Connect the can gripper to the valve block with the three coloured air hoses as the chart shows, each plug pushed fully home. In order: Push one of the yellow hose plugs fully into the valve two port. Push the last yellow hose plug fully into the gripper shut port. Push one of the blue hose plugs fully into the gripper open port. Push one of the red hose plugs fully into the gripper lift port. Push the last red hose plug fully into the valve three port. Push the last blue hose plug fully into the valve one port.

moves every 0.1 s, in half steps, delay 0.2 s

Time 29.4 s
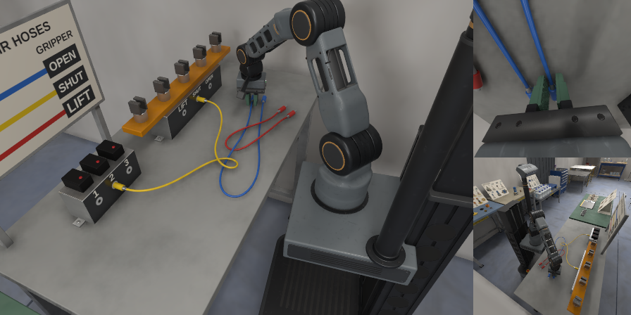C543 R509673511502600507402500518015e545576448

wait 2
R496478501500494500500
R490454503500486500500
R486442502500476500500
R486446502500468500500
R486458504500466500500
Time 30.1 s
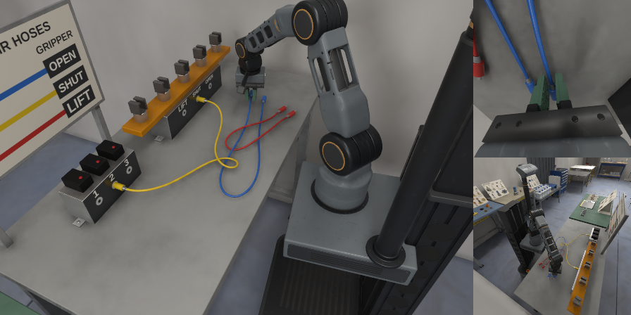C543 R508666512501600507401500511015e546575447

R486470504500466500500
R486480502500466500500
R488486501500466500500
R490490503500466500500
R490494503500464500500
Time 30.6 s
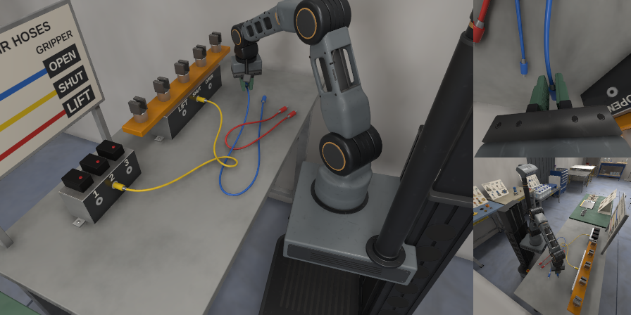C543 R504657512499600507402500481015e547573444

R488498501500464500500
R488500501500466500500
R488500503500466500500
R486502504500466500500
R482504503500466500500
